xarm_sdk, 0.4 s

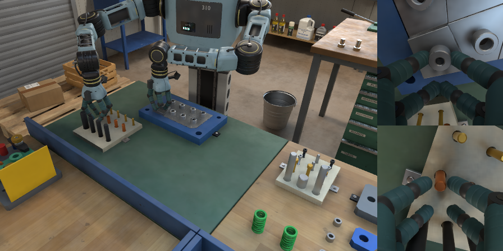R 538 -252 927, 0 0 -100, -8 100 0, 15, tips 19 -16 131, 19 15 131, -19 15 131, -19 -16 131. L 414 -55 938, 2 -5 -100, 55 83 -3, 17, tips 18 16 131, 19 -17 131, -19 -6 127, -19 6 127. Base. Camera 1346 406 1570, -77 -28 -57, -35 94 1
right.set_servo_cartesian([537.8, -252.2, 926.9, -180.0, 0.0, -175.2])
right.set_gripper_position(113)
right.move_thumb(18.6, -15.7, 131.2)
right.move_index(18.6, 15.3, 130.9)
right.move_middle(-18.6, 15.4, 131.2)
right.move_ring(-18.6, -15.6, 131.3)
left.set_servo_cartesian([413.8, -55.5, 937.9, -178.3, 2.8, 146.6])
left.set_gripper_position(132)
left.move_thumb(18.5, 16.3, 130.6)
left.move_index(18.6, -17.2, 130.9)
left.move_middle(-18.6, -5.7, 127.1)
left.move_ring(-18.6, 5.6, 127.0)
base.move(0.0, 0.0, 0.0)

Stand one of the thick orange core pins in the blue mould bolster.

right.set_servo_cartesian([537.5, -252.1, 927.1, -179.9, 0.0, -175.2])
right.set_gripper_position(114)
right.move_thumb(18.6, -15.8, 131.6)
right.move_index(18.6, 15.2, 131.4)
right.move_middle(-18.6, 15.8, 131.5)
right.move_ring(-18.6, -15.7, 131.6)
left.set_servo_cartesian([413.7, -55.9, 930.1, -178.2, 2.7, 146.6])
left.set_gripper_position(19)
left.move_thumb(18.5, 2.1, 125.3)
left.move_index(18.6, 6.6, 120.0)
left.move_middle(-18.6, 4.9, 121.9)
left.move_ring(-18.6, -4.9, 121.8)
